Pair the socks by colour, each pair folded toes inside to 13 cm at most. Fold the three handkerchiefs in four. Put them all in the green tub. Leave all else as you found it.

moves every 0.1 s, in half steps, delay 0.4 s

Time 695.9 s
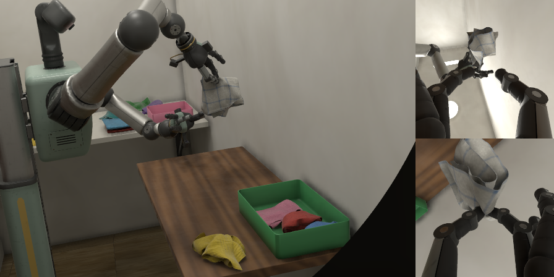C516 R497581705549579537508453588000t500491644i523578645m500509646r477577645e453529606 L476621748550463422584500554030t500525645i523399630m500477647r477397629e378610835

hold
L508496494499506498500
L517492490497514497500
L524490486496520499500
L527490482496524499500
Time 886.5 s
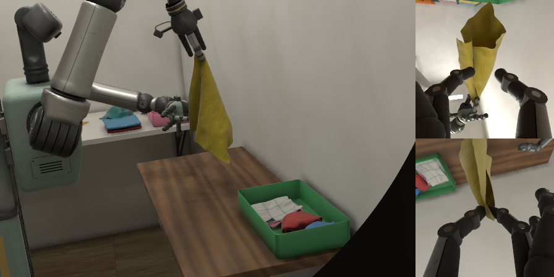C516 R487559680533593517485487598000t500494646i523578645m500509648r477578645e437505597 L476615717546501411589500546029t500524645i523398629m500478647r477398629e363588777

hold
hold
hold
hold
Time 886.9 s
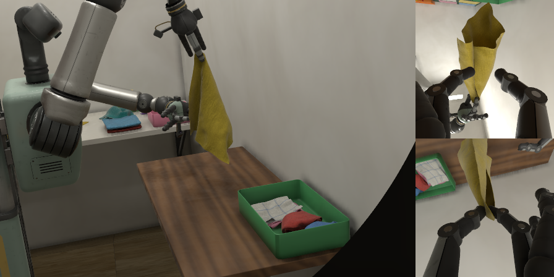C516 R487559680533593517485487598000t500494646i523578645m500509648r477578645e437505597 L476615717546501411589500546029t500524645i523398629m500478647r477398629e363588777

hold
hold
hold
hold
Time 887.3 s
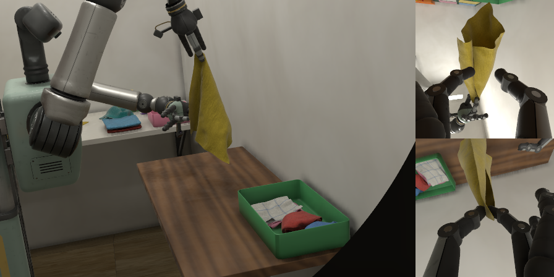C516 R487559680533593517485487598000t500494646i523578645m500509648r477578645e437505597 L476615717546501411589500546029t500524645i523398629m500478647r477398629e363588777

hold
hold
hold
hold
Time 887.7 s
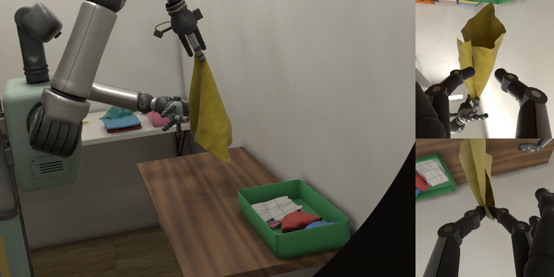C516 R487559680533593517485487598000t500494646i523578645m500509648r477578645e437505597 L476615717546501411589500546029t500524645i523398629m500478647r477398629e363588777

hold
R499498498502502501500 L499498498498500499500
R499498498502504501500 L499498498498498499500
R501498496501506502500
R501500496501506502500 L499498498501496498500
R502500499504508501500 L499500498499494498500
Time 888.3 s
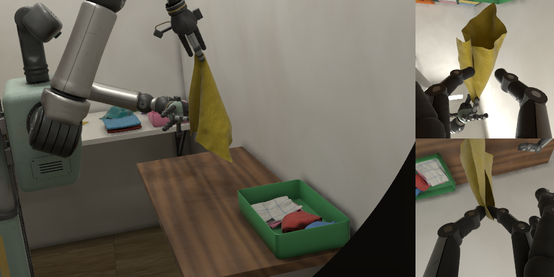C516 R487559680533593517485487598000t500494646i523578645m500509648r477578645e437505597 L476614717546500411589500546029t500524645i523398629m500478647r477398629e363588777

R502498499506510502500e497498503 L497500497498494499500
R505496497505512503500 L497498497498494499500
R505498497505512503500e496498507 L499498496499494498500
R507500498505514503500 L499500496499492498500
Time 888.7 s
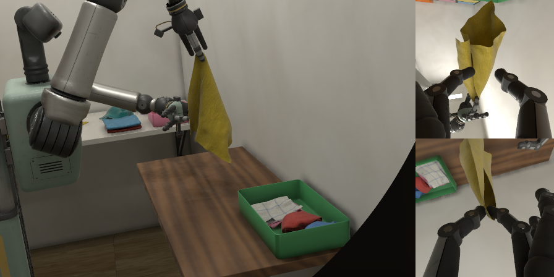C516 R487559680533593517490486598000t500494646i523578645m500509648r477578645e437506598 L476615717548499412588500548029t500524645i523398629m500478647r477398629e362588777

R507498498507514504500 L499500498499492498500
R507498498507516504500 L499500498499492498500
R507498498507518506500 L499498496499490498500
R508498500507518506500 L499498496496488499500
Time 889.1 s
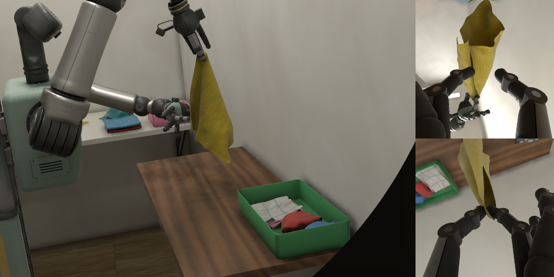C516 R489559681532593517499482598000t500494646i523578645m500509648r477578645e437505598 L476615717552497415585500552029t500524645i523398629m500478647r477398629e360588777

R508498500507518504500 L497500495496490499500
R509500498507520504500e502504507 L499502496497490497500
R509498498509520506500e497500505 L500500494497488497500
R509498498509520506500e500502506 L500500494497488497500
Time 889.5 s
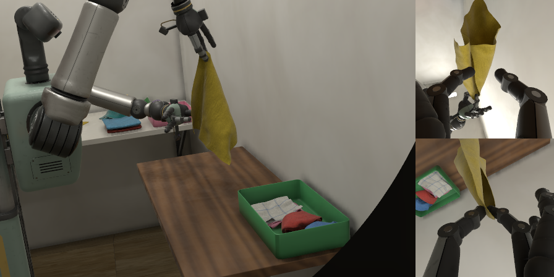C516 R491559681531593518512477597000t500494646i523578645m500509648r477578645e439506599 L476615717558495419582499558029t500524645i523398629m500478647r477398629e358588777

R509498498509520504500e506506508 L499500496499488498500
R510500501509522504500 L499500496499488498500
R510498501509522506500 L500500494497488497500
R509498498509522506500 L500502492497488497500
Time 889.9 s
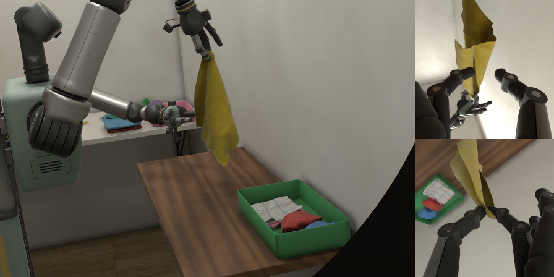C516 R493559682530594519527473592000t500494646i523578645m500509648r477578645e439507600 L476615716564492424576500565029t500524645i523398629m500478647r477398629e356589776

R509498498509520506500 L502502492497488497500
R509500498509520506500e505504505 L503500490497486495500
R511500499509520504500e498500506 L505502489499486496500
R508498500509520504500e502502507 L505502489499488498500
